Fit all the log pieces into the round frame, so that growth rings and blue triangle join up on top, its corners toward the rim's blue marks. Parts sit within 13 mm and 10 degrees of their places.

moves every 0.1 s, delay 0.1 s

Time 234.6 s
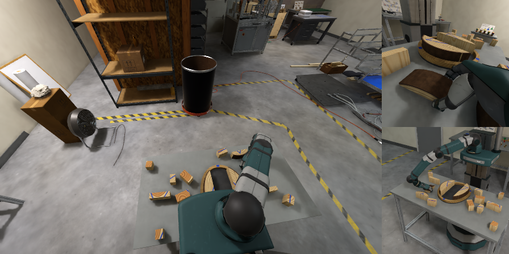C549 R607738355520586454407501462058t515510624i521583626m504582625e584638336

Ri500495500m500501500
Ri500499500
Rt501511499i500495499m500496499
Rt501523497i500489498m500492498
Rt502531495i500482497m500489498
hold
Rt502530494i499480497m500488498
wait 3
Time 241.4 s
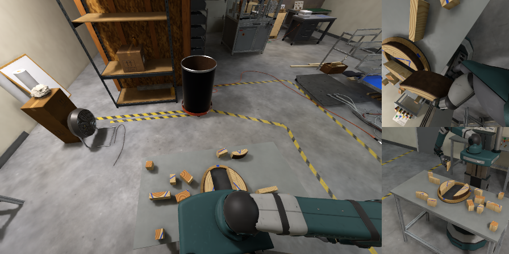C549 R619702264400499509499600500054t515512624i520580625m504581625e622599260

R500520500
R499524500
R499525500
R500525500
R500525500
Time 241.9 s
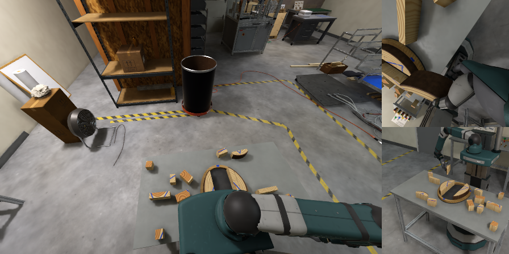C549 R619714264400499509499600500054t515512624i520580625m504581625e623609260

R499525500
R499525500
R499524500
R500524499
R500521499
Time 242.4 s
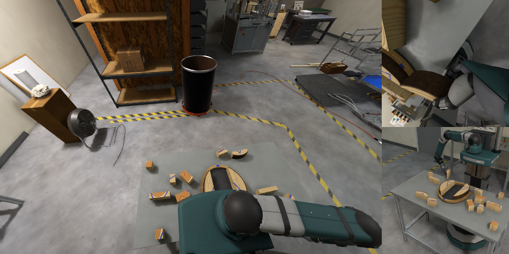C549 R619728264400499509499600500054t515512624i520580625m504581625e623623260

R499518500
R499513500
R500509500
R500506500
R500504500
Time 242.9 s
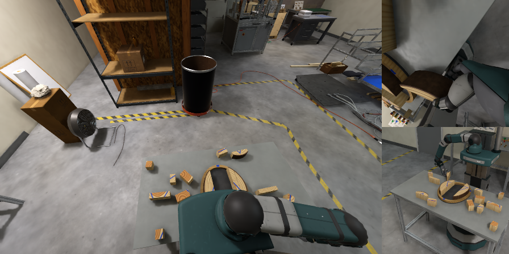C549 R619736264400499509499600500054t515512624i520580625m504581625e622633260

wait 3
Rt500515498i500490499m501494499
Rt500501500i500499500m500499500
Rt500498500i500502500m500502500
Rt500496500i500504500m500504500
Rt500490500i500510500m500510500
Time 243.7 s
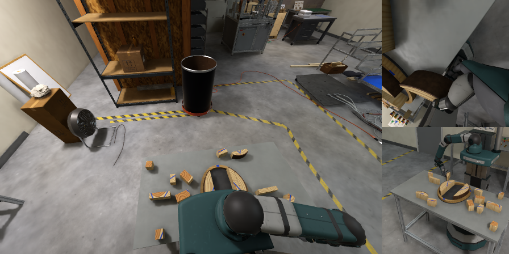C549 R619736264400499509499600500057t515509624i520582625m504582625e622634260

Rt500489500i500514500m500514500
Rt500493500i500509500m500508500
Ri500502500
Rt500501500
Rm500499500
hold
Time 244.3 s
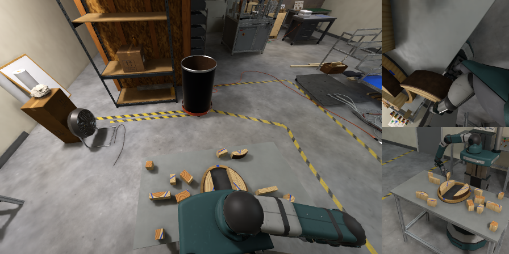C549 R619736264400499509499600500079t515500624i521594626m504594625e622634260

hold
Rt501500500
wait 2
R502500500
R506500499
R511500499
R514500499
R516500498
R517499498
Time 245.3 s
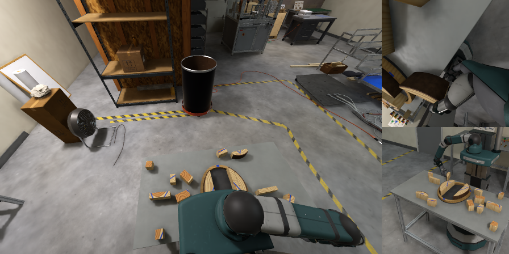C549 R623736264400499509499600500079t515500624i521594626m504594625e621637260

R516495498
R513488499
R508476499
R504465500
R502458500
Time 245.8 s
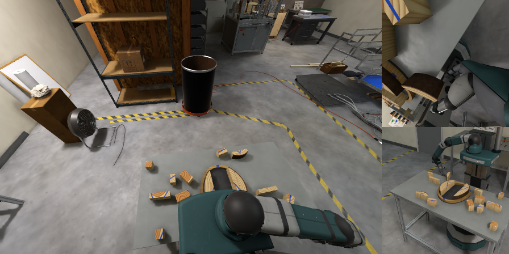C549 R631731263400499509499600500079t515500624i521594626m504594625e620638260

R500456500
R495459500500500496500
R488466501500499491500
R476477501501498482500
R466488502501497474500
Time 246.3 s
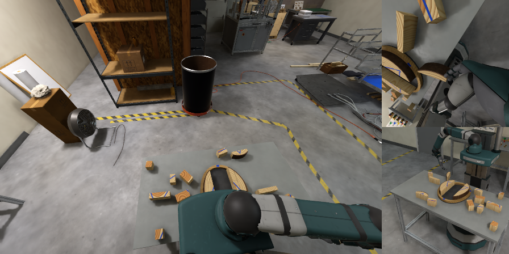C549 R628710263401506508506600500079t515500624i521594626m504594625e623608260

R460494502500496468500
R457497502499495465500
R458498502499494465500
R462498502498494467500
R472498502498496475500
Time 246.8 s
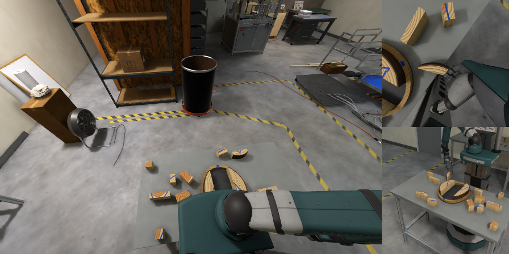C549 R609708263420560500560580504079t515500624i521593626m504593625e609569261

R482498501498498484500
R492499500499499492500
R498500500500499497500
R500501500
hold
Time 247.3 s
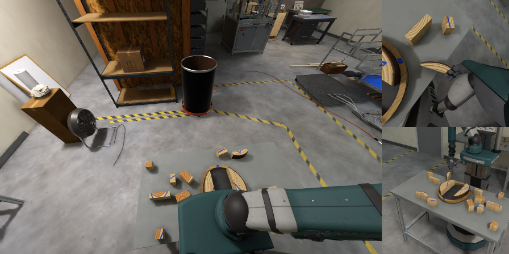C549 R601708264440580496580560506079t515500624i521593626m504593625e603561261

hold
Rt514507501i501507498m500503500
Rt541530497i502521494m500517500
Rt555556481i504537483m500539493
Rt541575462i505535480m501547483
